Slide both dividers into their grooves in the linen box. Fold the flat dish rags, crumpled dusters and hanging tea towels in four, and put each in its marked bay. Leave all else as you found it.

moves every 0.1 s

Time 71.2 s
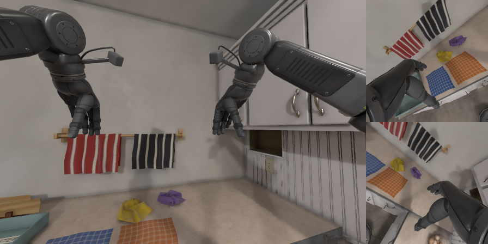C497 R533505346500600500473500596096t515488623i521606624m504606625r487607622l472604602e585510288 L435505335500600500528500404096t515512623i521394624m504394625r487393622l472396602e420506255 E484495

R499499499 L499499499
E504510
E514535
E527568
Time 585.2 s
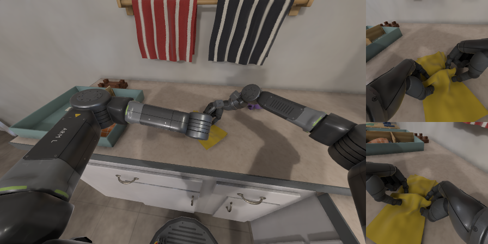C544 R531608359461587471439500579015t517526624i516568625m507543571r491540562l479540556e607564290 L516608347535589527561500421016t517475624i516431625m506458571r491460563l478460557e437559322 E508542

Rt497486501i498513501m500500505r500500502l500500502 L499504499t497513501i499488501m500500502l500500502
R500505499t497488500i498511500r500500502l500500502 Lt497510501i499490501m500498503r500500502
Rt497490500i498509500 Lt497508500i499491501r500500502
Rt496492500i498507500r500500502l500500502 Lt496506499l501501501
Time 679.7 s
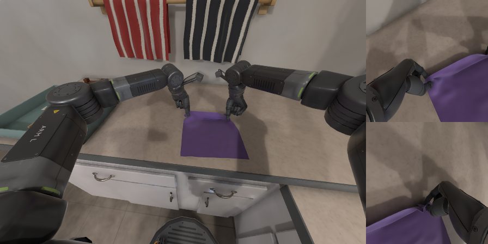C544 R555605364469591474580540545000t506543622i517551624m507543566r490541559l478541553e590539297 L507605370520591464489466407000t517459623i519447624m506455563r490457556l478458551e428553319 E508542

Rt511489503i498511502r500500503l501498506 L500498499t497506501i497494501m500503509r500503507l501502507
Rt504495501r500500502 Lt499507502i499494502r500502508l500502505
Rt501498500i500501500r500500502 L500498499t499507502i499494502m500500506l500501503
Rt499499500i500501500r500500502l500500501 Lt500505501i499495501r500500502l500500502
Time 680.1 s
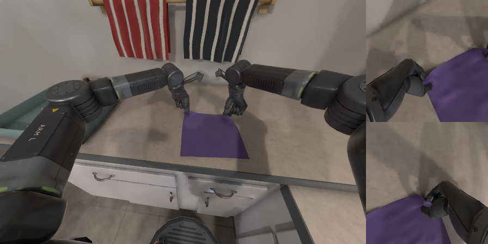C544 R555605364469591474580540545004t516533625i516561626m506543574r490540563l479539559e590539297 L507605370520591464489466407002t515466625i516440626m506458572r490460565l478461557e428552319 E508542

R500499499500500499500t499498500i500502500r500500502 Lt500503500r500500501
Rr500500502 Lr500500501
Ll500500502
Rr500500501
L500499499
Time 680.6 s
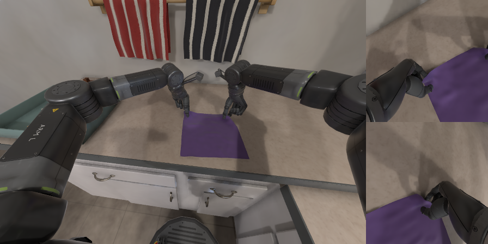C544 R555605364469591474580540545007t515531625i516562626m506543574r490540566l478539559e589539297 L507605370520591464489466407006t515468624i515438626m506457574r490460566l478461560e428552319 E508542

Rt499498500i499502500 Lt500502500i500499500
Ri499503500 Lt500503500i500497500
Rt500498500
hold
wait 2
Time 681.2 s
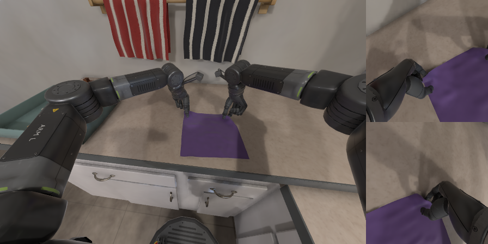C544 R555605364469591474580540545010t515529625i515564626m506543574r490540566l478539559e589539297 L507605370520591464489466407011t515471624i515435626m506457574r490460566l478461560e428552319 E508542

Rt500498500i500502500 Lt500501500i499499500
Rt500497500i500503500 Lt500503500i499497500
Li500497500
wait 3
Rt500499500i500502500 Lt501501500i500499500
R501498499t500498500i500503500 L500498499t500502500i499498500
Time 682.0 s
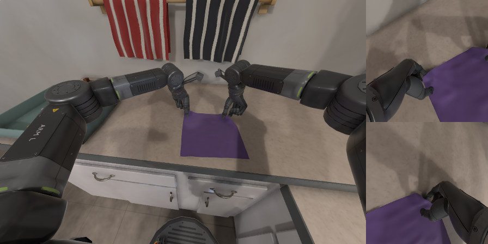C544 R555605364469591474580540545015t515526625i515568626m506543574r490540566l478539559e589539297 L507605370520591464489466407015t515475624i515432626m506457574r490460566l478461560e428552319 E508542

R501497499i500502500 L499497499t500501500
R501493499501500500500t500497500i499502500 L499493499t500502500i500498500
R500489498502500500500 L499489498502500499500
R500483498503500500500t500498500i499502500 L499483498503500499500t500502500i500498500
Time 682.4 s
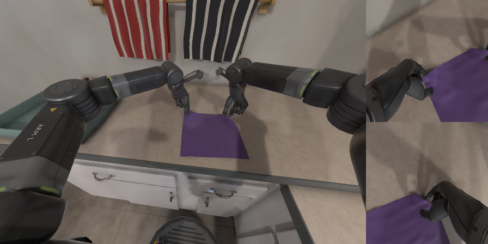C544 R555602364469592475580539546019t515523625i515570626m506543574r490540566l478539559e590538296 L506602370521592465488467406018t515476624i515430626m506457574r490460566l478461560e428551319 E508542

R500479498504500500500i500502500 L499479497504500499500
R500476498504500499500t500498500i500502500e502487495 L499476497504500500500t500502500i500498500
R501476498504500499500e502487495 L499477497504500500500
R500484498e501491496 L499484497
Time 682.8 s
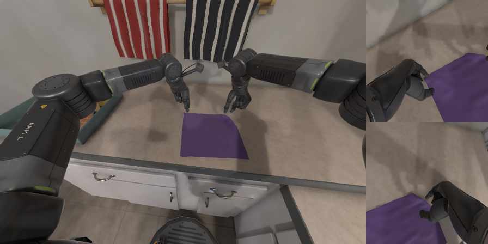C544 R556594364470593480580536548021t515522625i515572626m506543574r490540566l478539559e591534294 L506594370521593470488472405021t515478624i515428626m506457574r490460566l478461560e426547318 E508542

R500493499e499496499 L499493498
hold
hold
hold
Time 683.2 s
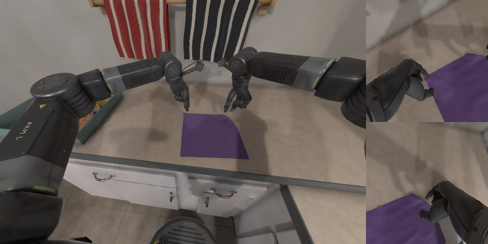C544 R556594365470593480580536548021t515521625i515572626m506543574r490540566l478539559e591532294 L506593370521593470488472405021t515478624i515428626m506457574r490460566l478461560e426547318 E508542

R501498496502497500500i500501500 L500498499500501500500t500501500
R502497493503494500500t501499500 L500498499501502500500i499499500
R503496490504490500500 L500497499502503501500
R503496489504488500500t500498500i500501500 L501497500502503501500t500501500
